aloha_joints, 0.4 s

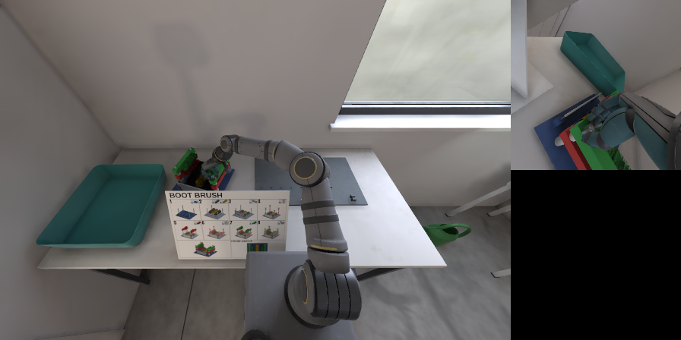R joints 3 63 59 72 -25 43 -48, 489 353 142, 1 -1 -100, 4 100 -1, 20, tips 12 23 105, 20 54 106, 6 56 106. Torso joints 580. Base. Head 0 50. Camera 17 159 748, 64 0 -77, 0 -100 0
[0.060, 1.098, 1.022, 1.262, -0.443, 0.756, -0.833, 0.24, 0.012, 0.023, 0.105, 0.020, 0.054, 0.106, 0.006, 0.056, 0.106, 0.580, 0.000, 0.000, 0.000, 0.000, 0.871]

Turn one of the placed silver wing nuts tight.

[-0.088, 0.816, 0.710, 1.501, -0.446, 0.408, -0.205, 0.01, 0.014, 0.031, 0.103, 0.020, 0.051, 0.104, 0.005, 0.051, 0.103, 0.580, 0.000, 0.000, 0.000, -0.001, 0.871]
